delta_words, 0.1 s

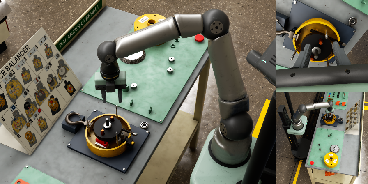R -111 1130 991, 0 100 -7, 100 0 4, 46. Camera 2236, -1 74 67, 100 1 0

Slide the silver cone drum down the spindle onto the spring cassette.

R right 7 down 4 away 50 tipaway 0
